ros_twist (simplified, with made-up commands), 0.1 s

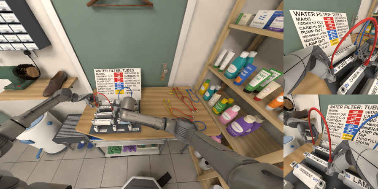R 566 257 941, -18 51 -84, 96 28 -3, 0, tips 18 41 122, 19 65 123, 7 48 68, -11 46 60. L 617 404 944, -15 -56 -82, -97 24 2, 1, tips 18 -38 122, 19 -62 123, 7 -49 68, -11 -46 60. Base. Head 3 43. Camera 137 8 1535, 73 4 -69, 6 -100 0

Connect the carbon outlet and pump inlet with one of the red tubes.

right_twist: {linear: {x: 0.002, y: 0.001, z: 0.011}, angular: {x: 0.00, y: 0.00, z: 0.00}}
right_gripper: {position: 0.000}
right_thumb: {thumb_x: 0.000, thumb_y: 0.000, thumb_z: 0.000}
right_index: {index_x: 0.000, index_y: 0.000, index_z: 0.000}
right_middle: {middle_x: 0.000, middle_y: 0.000, middle_z: 0.000}
right_ring: {ring_x: 0.000, ring_y: 0.000, ring_z: 0.000}
left_twist: {linear: {x: 0.004, y: -0.001, z: 0.024}, angular: {x: 0.00, y: 0.00, z: 0.00}}
left_gripper: {position: 0.000}
left_thumb: {thumb_x: 0.000, thumb_y: 0.000, thumb_z: 0.000}
left_index: {index_x: 0.000, index_y: 0.000, index_z: 0.000}
left_middle: {middle_x: 0.000, middle_y: 0.000, middle_z: 0.000}
left_ring: {ring_x: 0.000, ring_y: 0.000, ring_z: 0.000}
cmd_vel: {linear: {x: 0.000, y: 0.000}, angular: {z: 0.00}}
head: {pan: 0.00, tilt: 0.00}
